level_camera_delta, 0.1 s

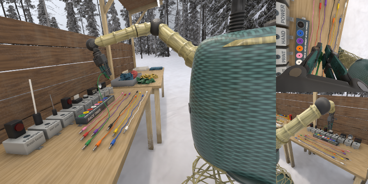R -242 118 1036, 32 94 9, 90 -27 -34, 12. Base. Camera 368, -2 26 97, 100 9 0

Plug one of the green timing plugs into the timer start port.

R475500458489509506488 B500500500
